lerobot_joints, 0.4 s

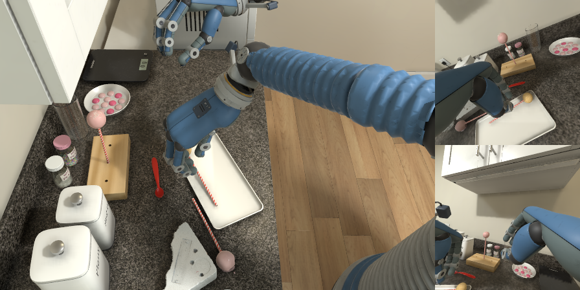R joints 114 14 -26 77 -57 80 68, 877 -404 226, 46 65 -61, 76 8 65, 26, tips 26 49 198, 37 101 200, 7 101 199, -22 101 194. L joints 102 -19 50 49 89 63 -81, 829 -173 84, 1 -6 -100, -91 -42 1, 12, tips 26 -56 197, 37 -94 200, 7 -94 199, -22 -95 194. Torso joints 362. Camera 756 445 862, 1 -64 -77, -100 -1 0
{"right_j1.pos": 114.0, "right_j2.pos": 13.8, "right_j3.pos": -26.2, "right_j4.pos": 77.1, "right_j5.pos": -57.4, "right_j6.pos": 79.6, "right_j7.pos": 67.7, "right_grip.pos": 17, "right_thumb_x.pos": 26.3, "right_thumb_y.pos": 49.2, "right_thumb_z.pos": 197.8, "right_index_x.pos": 37.4, "right_index_y.pos": 100.6, "right_index_z.pos": 199.6, "right_middle_x.pos": 7.4, "right_middle_y.pos": 100.9, "right_middle_z.pos": 199.4, "right_ring_x.pos": -22.2, "right_ring_y.pos": 101.4, "right_ring_z.pos": 193.8, "left_j1.pos": 101.8, "left_j2.pos": -18.8, "left_j3.pos": 50.3, "left_j4.pos": 49.3, "left_j5.pos": 89.1, "left_j6.pos": 63.3, "left_j7.pos": -80.7, "left_grip.pos": 8, "left_thumb_x.pos": 26.0, "left_thumb_y.pos": -56.2, "left_thumb_z.pos": 197.5, "left_index_x.pos": 36.8, "left_index_y.pos": -93.9, "left_index_z.pos": 199.6, "left_middle_x.pos": 6.9, "left_middle_y.pos": -93.7, "left_middle_z.pos": 199.1, "left_ring_x.pos": -21.8, "left_ring_y.pos": -94.7, "left_ring_z.pos": 193.7, "t1.pos": 361.6}

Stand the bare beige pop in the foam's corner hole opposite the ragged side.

{"right_j1.pos": 116.9, "right_j2.pos": 13.6, "right_j3.pos": -36.2, "right_j4.pos": 73.1, "right_j5.pos": -68.6, "right_j6.pos": 83.6, "right_j7.pos": 64.0, "right_grip.pos": 17, "right_thumb_x.pos": 26.2, "right_thumb_y.pos": 49.0, "right_thumb_z.pos": 197.8, "right_index_x.pos": 37.3, "right_index_y.pos": 99.8, "right_index_z.pos": 199.6, "right_middle_x.pos": 7.4, "right_middle_y.pos": 100.9, "right_middle_z.pos": 199.4, "right_ring_x.pos": -22.2, "right_ring_y.pos": 100.9, "right_ring_z.pos": 193.8, "left_j1.pos": 97.8, "left_j2.pos": -21.7, "left_j3.pos": 48.7, "left_j4.pos": 43.6, "left_j5.pos": 88.0, "left_j6.pos": 63.6, "left_j7.pos": -83.1, "left_grip.pos": 8, "left_thumb_x.pos": 26.0, "left_thumb_y.pos": -55.9, "left_thumb_z.pos": 197.6, "left_index_x.pos": 36.8, "left_index_y.pos": -94.1, "left_index_z.pos": 199.7, "left_middle_x.pos": 6.9, "left_middle_y.pos": -93.9, "left_middle_z.pos": 199.4, "left_ring_x.pos": -21.8, "left_ring_y.pos": -94.7, "left_ring_z.pos": 193.7, "t1.pos": 361.6}
